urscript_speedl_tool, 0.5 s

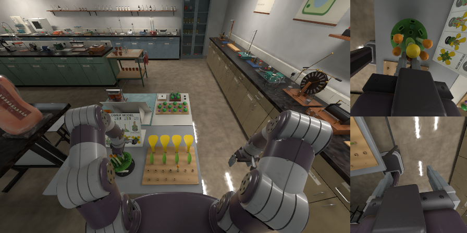R 374 674 292, 0 100 0, 100 0 0, 94. L -353 709 374, -20 98 0, -1 0 100, 15. Base. Camera 903, 0 70 71, 100 0 0

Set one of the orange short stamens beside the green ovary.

speedl(in_tool([0.000, 0.001, 0.000, 0.00, 0.00, 0.00]), a=5) # right
rq_move(0) # right
speedl(in_tool([-0.003, 0.001, 0.004, 0.00, 0.00, 0.00]), a=5) # left
rq_move(241) # left
set_base([0.000, 0.000, 0.000])
